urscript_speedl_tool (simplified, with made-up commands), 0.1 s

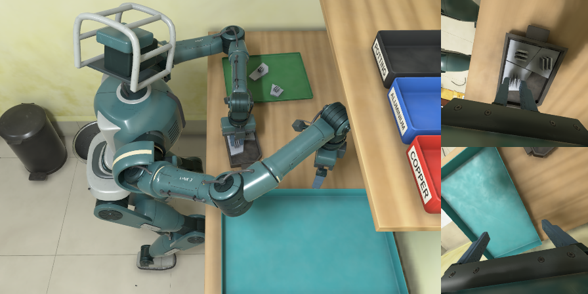R 269 924 569, 0 100 0, 26 0 97, 110. L 55 1139 804, -1 100 -1, 99 1 16, 22. Base. Camera 1183, 0 82 57, 100 0 0

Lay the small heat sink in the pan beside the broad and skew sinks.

right: speedl(in_tool([0.000, 0.000, 0.000, 0.00, 0.00, 0.00]), a=5)
right: rq_move(0)
left: speedl(in_tool([0.127, 0.098, -0.110, 0.00, 0.01, 0.47]), a=5)
left: rq_move(204)
set_base([0.000, 0.000, 0.00])
